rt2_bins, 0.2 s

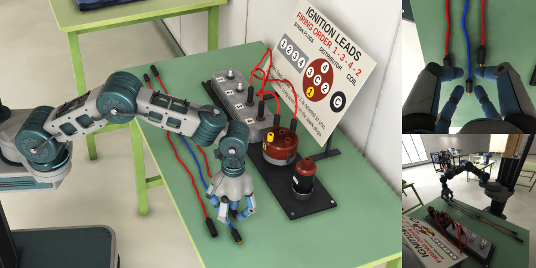R 636 -258 61, 0 -1 -100, 88 -47 0, 35, tips 0 -27 157, 28 0 158, 0 27 157, -27 0 157. Base. Camera 477 -1246 1204, 6 75 -65, 100 -8 0

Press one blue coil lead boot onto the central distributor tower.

0 128 128 127 128 128 128 199 128 128 128 128 128 128 128 128 128 128 128 128 128 128 128
